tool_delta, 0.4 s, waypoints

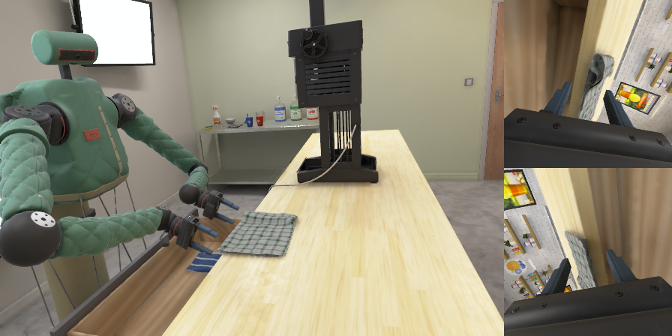R -195 538 1055, 86 42 -28, -40 91 12, 64. L -130 533 1280, 86 43 -27, 41 -91 -13, 58. Camera 1499, -3 26 97, 99 10 0

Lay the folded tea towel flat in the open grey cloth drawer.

R502488544500500500476 L468513551500501500482
